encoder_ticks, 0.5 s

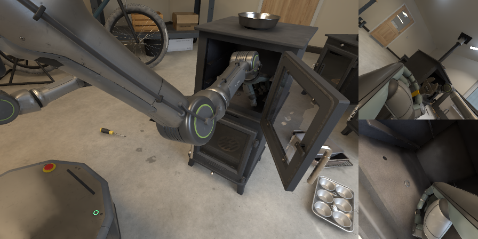R joints 34 21 68 7 -57 -15, 813 -439 507, 15 -39 -91, 97 22 6, 6, tips 20 38 128, 23 72 131, 8 52 85, -12 48 76, -25 47 68. L joints 6 -6 91 87 -51 -5, 581 -13 598, 0 -100 0, -98 0 -18, 4, tips 20 -39 129, 22 -68 131, 8 -53 74, -12 -52 66, -26 -50 60. Torso joints 461. Camera 56 -580 921, 66 46 -59, 59 -81 3
2431,2291,2823,2129,1399,1875,6,20,38,128,23,72,131,8,52,85,-12,48,76,-25,47,68,2112,1974,3080,3034,1462,1986,4,20,-39,129,22,-68,131,8,-53,74,-12,-52,66,-26,-50,60,461

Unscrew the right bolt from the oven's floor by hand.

2432,2291,2822,2129,1399,1875,0,21,49,124,23,60,127,8,52,85,-12,48,76,-24,47,68,2112,1975,3081,3033,1462,1987,0,23,-62,115,28,-44,112,8,-53,75,-12,-52,66,-25,-49,61,461
